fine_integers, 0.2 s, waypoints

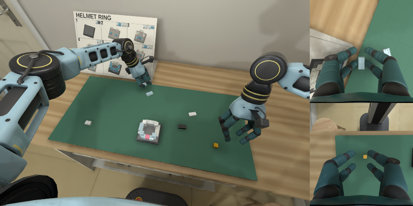R 354 -203 931, -37 1 -93, 1 100 1, 27, tips 19 -22 131, 19 21 131, -19 22 131, -19 -22 131. L 633 149 832, 12 -35 -93, -94 -34 0, 18, tips 19 17 131, 19 -18 131, -19 -18 131, -19 16 131. Base. Head 10 53. Camera 127 12 1354, 58 10 -80, 17 -98 0
35363,-20348,93067,-145,-27608,-113,2682,1856,-2156,13109,1857,2146,13116,-1857,2185,13118,-1857,-2179,13080,63346,14853,83213,23629,-16512,4551,1807,1858,1653,13082,1857,-1774,13075,-1857,-1760,13076,-1857,1609,13065,0,0,0,1749,9320

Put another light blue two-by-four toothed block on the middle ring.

35334,-20348,93070,-141,-27613,-127,2694,1856,-2204,13126,1857,2161,13117,-1857,2259,13124,-1857,-2186,13074,63366,14893,83109,23639,-16522,4563,1080,1858,1253,13082,1857,-1373,13075,-1857,-1360,13075,-1857,1209,13065,-6,5,5,1769,9319
